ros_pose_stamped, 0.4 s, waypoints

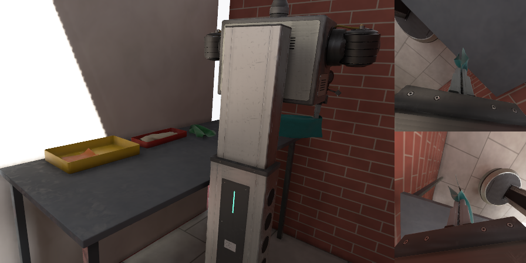R 624 -53 189, -2 3 -100, -87 -50 0, 2. L 515 135 189, 1 -4 -100, 87 50 -1, 2. Base. Camera -947 -380 448, 79 56 -25, 59 -81 4
right_pose: {position: {x: 0.6242, y: -0.0532, z: 0.1895}, orientation: {x: -0.865, y: 0.501, z: 0.016, w: 0.008}}
right_gripper: {position: 0.0019}
left_pose: {position: {x: 0.5150, y: 0.1348, z: 0.1889}, orientation: {x: 0.501, y: 0.865, z: -0.012, w: 0.015}}
left_gripper: {position: 0.0022}
base: {forward: 0.0000, left: 0.0000, turn_left: 0.000}

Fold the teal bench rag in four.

right_pose: {position: {x: 0.6238, y: -0.0521, z: 0.1894}, orientation: {x: -0.865, y: 0.501, z: 0.016, w: 0.007}}
right_gripper: {position: 0.0000}
left_pose: {position: {x: 0.5146, y: 0.1372, z: 0.1891}, orientation: {x: 0.501, y: 0.865, z: -0.012, w: 0.015}}
left_gripper: {position: 0.0000}
base: {forward: -0.0071, left: 0.0003, turn_left: -0.082}
